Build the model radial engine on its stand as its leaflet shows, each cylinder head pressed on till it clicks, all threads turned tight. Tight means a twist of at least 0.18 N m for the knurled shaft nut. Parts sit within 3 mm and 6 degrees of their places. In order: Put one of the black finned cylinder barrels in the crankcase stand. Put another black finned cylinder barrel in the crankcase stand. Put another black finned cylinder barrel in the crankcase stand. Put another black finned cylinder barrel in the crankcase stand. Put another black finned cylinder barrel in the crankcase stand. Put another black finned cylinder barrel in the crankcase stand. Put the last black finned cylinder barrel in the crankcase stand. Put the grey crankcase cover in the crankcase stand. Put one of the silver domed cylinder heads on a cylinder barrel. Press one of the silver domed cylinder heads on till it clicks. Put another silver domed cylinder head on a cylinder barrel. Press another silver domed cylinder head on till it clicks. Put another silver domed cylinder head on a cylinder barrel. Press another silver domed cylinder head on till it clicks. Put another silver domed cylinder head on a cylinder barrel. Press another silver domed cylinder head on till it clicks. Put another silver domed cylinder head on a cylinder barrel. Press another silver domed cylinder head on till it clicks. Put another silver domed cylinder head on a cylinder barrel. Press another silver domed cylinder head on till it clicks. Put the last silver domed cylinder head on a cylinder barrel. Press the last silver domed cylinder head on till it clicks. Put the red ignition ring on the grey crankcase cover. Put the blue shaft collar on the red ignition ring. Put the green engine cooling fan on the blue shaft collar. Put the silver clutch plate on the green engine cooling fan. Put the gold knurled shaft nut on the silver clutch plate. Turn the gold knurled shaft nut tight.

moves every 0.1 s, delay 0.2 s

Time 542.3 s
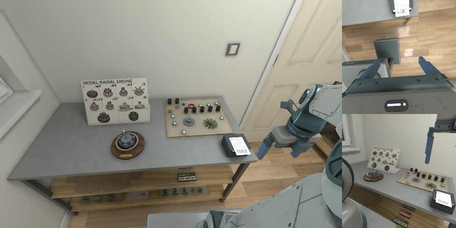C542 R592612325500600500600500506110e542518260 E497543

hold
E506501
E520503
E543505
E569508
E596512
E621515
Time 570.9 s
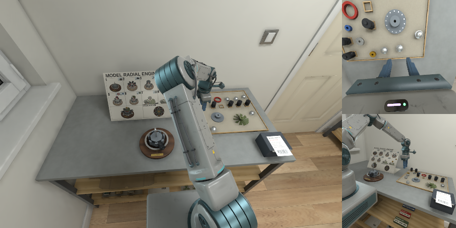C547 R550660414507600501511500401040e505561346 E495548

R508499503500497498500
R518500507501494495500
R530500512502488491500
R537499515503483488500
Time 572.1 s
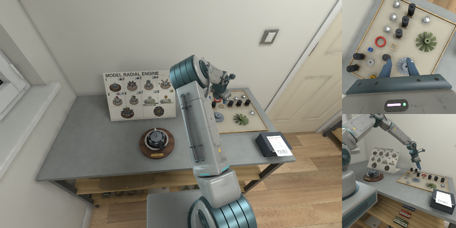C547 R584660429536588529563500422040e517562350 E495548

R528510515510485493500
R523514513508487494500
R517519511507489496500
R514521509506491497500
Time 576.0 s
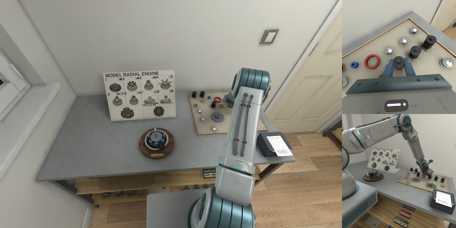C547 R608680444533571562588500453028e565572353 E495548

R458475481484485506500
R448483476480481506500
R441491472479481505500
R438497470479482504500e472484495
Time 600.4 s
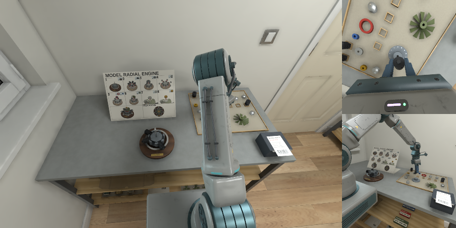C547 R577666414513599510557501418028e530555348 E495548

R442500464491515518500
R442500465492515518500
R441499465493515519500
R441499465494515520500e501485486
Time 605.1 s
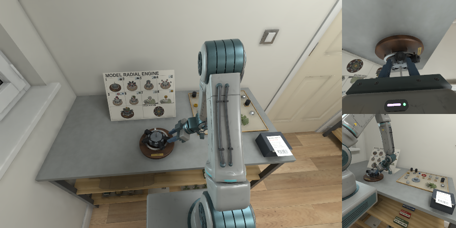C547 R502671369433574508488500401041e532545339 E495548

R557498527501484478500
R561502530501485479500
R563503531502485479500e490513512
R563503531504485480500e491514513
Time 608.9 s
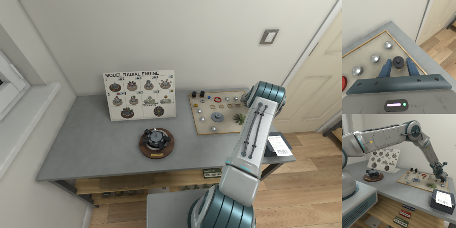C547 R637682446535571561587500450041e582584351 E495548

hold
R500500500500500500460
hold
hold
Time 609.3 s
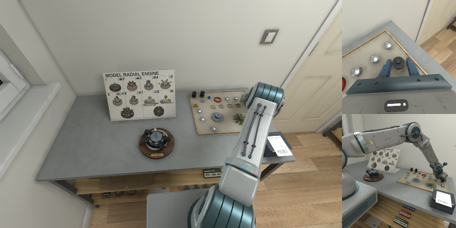C547 R638683447535571561587500450040e582585351 E495548

hold
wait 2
R500497500
R500492499
R499483499
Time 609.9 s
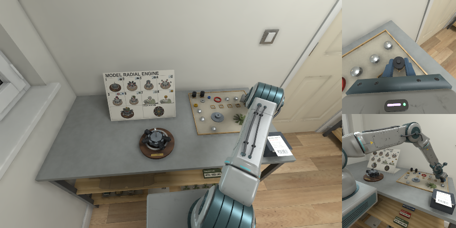C547 R637683447535571561587500450028e581585351 E495548

R496475497498501501500
R485470492493502504500
R472468486489503507500
R457474478485504509500
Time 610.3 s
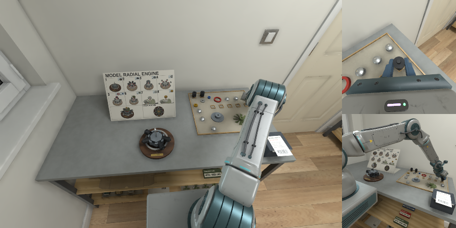C547 R637677446535571561587500450028e579581350 E495548

R448482473482504511500
R441492471481504511500
R439498470482504511500
R438502469483504511500e461485499
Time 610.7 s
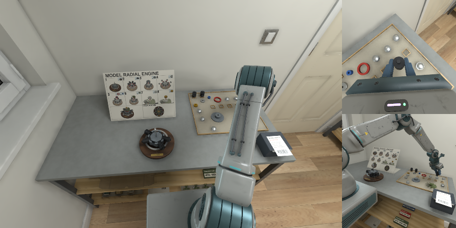C547 R619665438526587542584501446028e559564351 E495548

R438502469484504511500
R437502469484504511500
R437502469484504511500
R437502469484503511500
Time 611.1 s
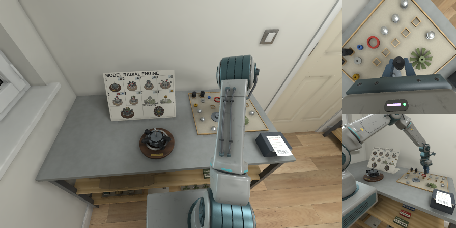C547 R593666426514597520581501441028e545558350 E495548

R436501470484503512500
R436501470485504512500
R436500470485504512500
R436500470485503512500
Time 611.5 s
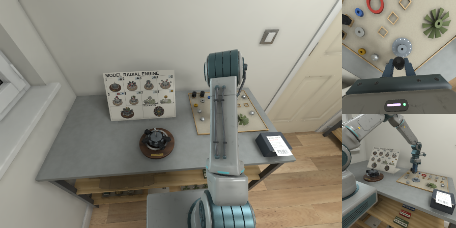C547 R571666415501600501578500438028e538556348 E495548

R436500470485503513500
R436500470486503513500
R436499470486504513500
R436498471486504513500
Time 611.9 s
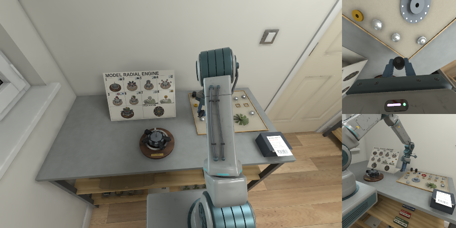C547 R545666403484597482575500434028e532554347 E495548

R437498472486503513500e487504502
R439500473486503513500
R442502474487503513500
R451507478489503511500
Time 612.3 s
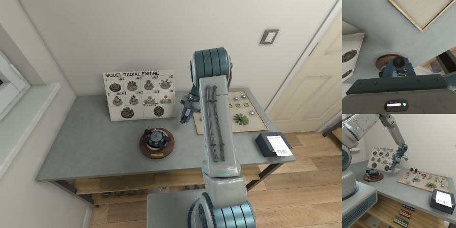C547 R519665392466588466571500430028e527554346 E495548

R461511482491503510500
R473511488493502507500
R484508493496501505500
R493504497
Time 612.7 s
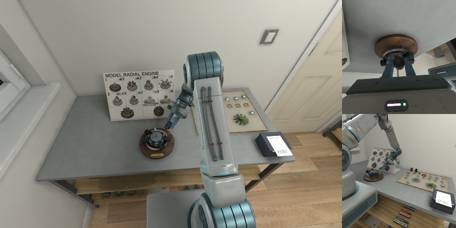C547 R498668382452575454569500427028e524558349 E495548

hold
hold
hold
hold
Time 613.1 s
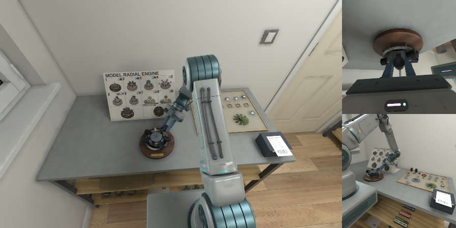C547 R494670380448571452568500427028e524560351 E495548

R500501500
R499503500
R499504500
R499505500
R499506500
R499506500
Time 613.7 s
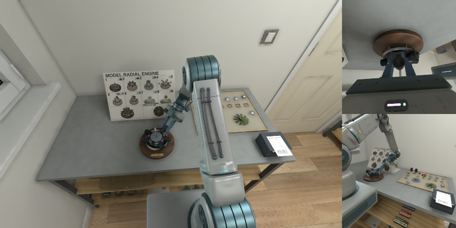C547 R493671380448571452568500427028e524561351 E495548

R499506500
R500506499
R500506499
R500506500
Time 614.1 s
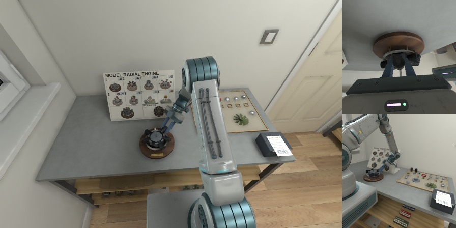C547 R493673380448571452568500427028e523562352 E495548

R500506501
R500506501
R500505500
R500505500
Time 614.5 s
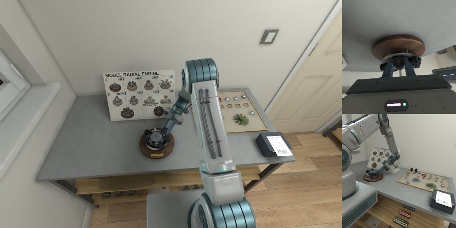C547 R493676380448571452568500427028e523564353 E495548

R500504500
hold
hold
R500500500500500500510
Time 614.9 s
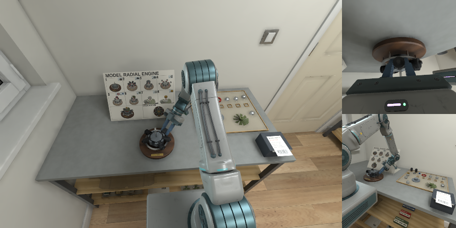C547 R493678380448571452568500427028e523566354 E495548

R500500500500500500509
hold
hold
hold
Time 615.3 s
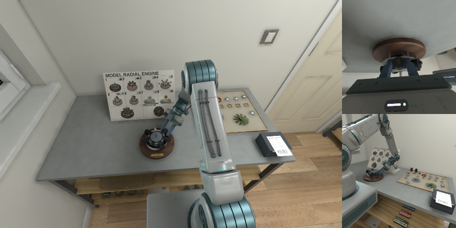C547 R493678380448571452568500427037e523566354 E495548

R501497500
R502494501
R505485505501499499500
R510476511503498497503
R517471521507496493500
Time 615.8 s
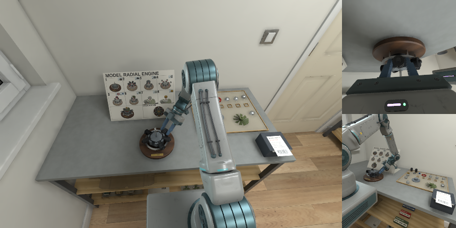C547 R493676381448571452568500427037e523565353 E495548

R524471531511493490500
R528477540515490486500
R532485544518488484500
R532493546521487483500
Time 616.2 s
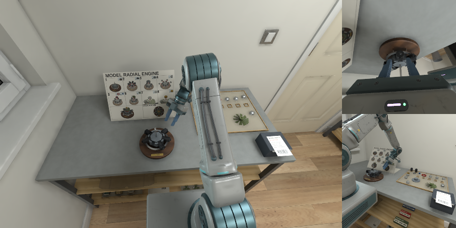C547 R501665391460581458573501432040e523559349 E495548

R532499547523487484500
R532502548524486485500
R532502549525486486500
R531501549526486487500
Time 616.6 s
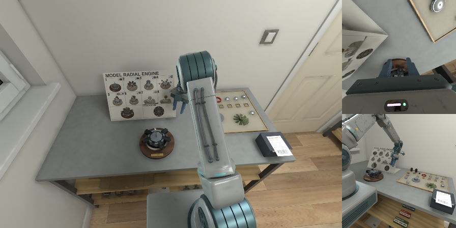C547 R514662410486597480585501447040e519556347 E495548

R530500550527486488500e494499498
R530500550527486489500
R529500550528486491500
R528499549528486492500
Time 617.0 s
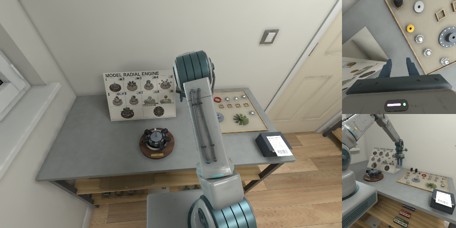C547 R527662430505599515594501465040e517556346 E495548

R527499548528487494500
R524504543525488495500
R521511538521490497500
R517518530516492498500
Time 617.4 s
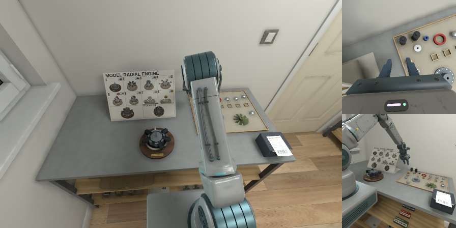C547 R539662450508585551599500483040e523557348 E495548

R513523524512494499500
R509521517508496500500
R506516511505498500500
R503508505503499500500
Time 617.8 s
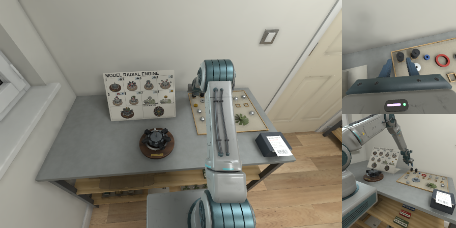C547 R545670462504572569600500494040e539567356 E495548

hold
hold
hold
hold
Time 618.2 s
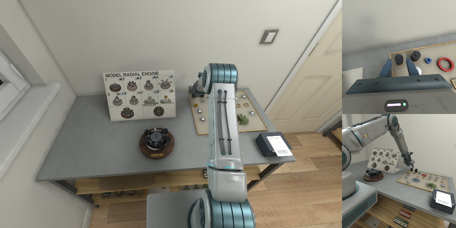C547 R546672463504571571600500495040e541570357 E495548

R501504502
R501509504
R500515508
R500518511
R500518511
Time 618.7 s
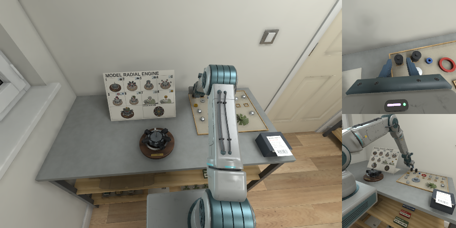C547 R546676465504571571600500495040e541573358 E495548

R501516510
R500511507
R500507504
hold
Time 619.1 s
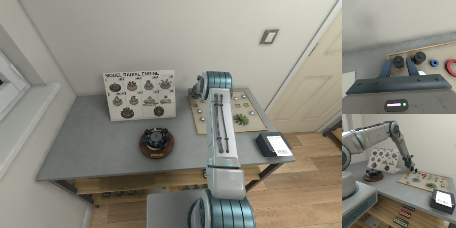C547 R547682469504571571600500495040e541581361 E495548

R500501500
R500500500500500500460
hold
hold
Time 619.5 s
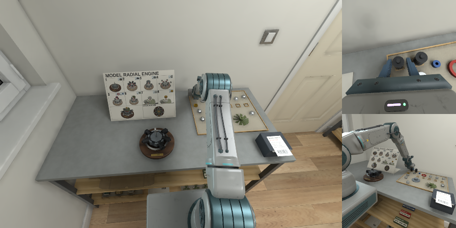C547 R547683469504571571600500495039e541582362 E495548

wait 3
R500497500
R500493500
R500484499
R499474498499500500500
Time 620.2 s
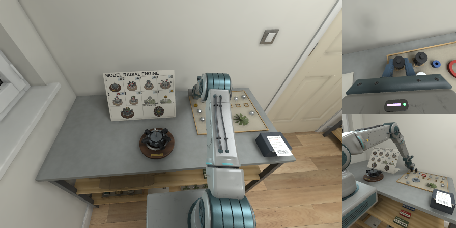C547 R547682469504571571600500495028e541581361 E495548

R495461494497500500500
R491453488494499500500
R487448482490499500500
R484447477488499501500
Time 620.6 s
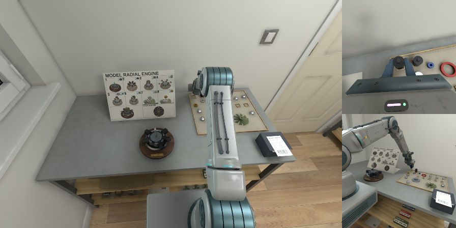C547 R545670468503572569600500495028e539574359 E495548

R479451473485500501500
R476457468483499500500
R471471461479499500500
R466485454474498500500
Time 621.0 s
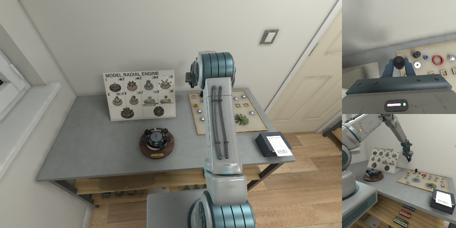C547 R538649458502583555600501496028e533558350 E495548

R461496449471498500500
R459501446469498500500
R458502444469498500500
R458501443469498499500
